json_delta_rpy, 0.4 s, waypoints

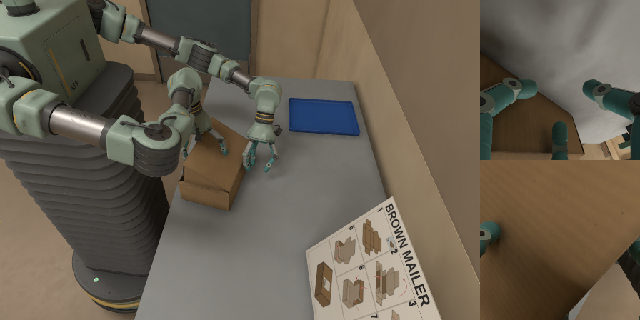R 419 23 116, 15 -3 -99, -97 17 -15, 116, tips 0 -73 146, 53 33 147, -54 33 148. L 591 31 55, -9 -49 -87, 98 -18 0, 54, tips 0 35 147, 30 -17 147, -30 -18 147. Base. Camera 632 -672 802, -9 69 -72, 99 14 0

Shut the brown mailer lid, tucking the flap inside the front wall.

{"right": {"position": {"x": -1.0, "y": -0.3, "z": -4.1}, "rotation": {"roll": 0.4, "pitch": 1.3, "yaw": 0.0}, "grip": 0.70, "thumb": {"thumb_x": 0.0, "thumb_y": 9.2, "thumb_z": 1.6}, "index": {"index_x": -3.2, "index_y": -3.6, "index_z": 0.2}, "middle": {"middle_x": 3.1, "middle_y": -3.7, "middle_z": 0.3}}, "left": {"position": {"x": -0.5, "y": -0.2, "z": -0.1}, "rotation": {"roll": 0.0, "pitch": 0.1, "yaw": 0.0}, "thumb": {"thumb_x": 0.0, "thumb_y": 0.1, "thumb_z": 0.0}, "index": {"index_x": -0.1, "index_y": -0.2, "index_z": 0.1}, "middle": {"middle_x": -0.2, "middle_y": -0.4, "middle_z": -0.1}}, "base": {"forward": -0.1, "left": -0.2, "turn_left": 0.0}}
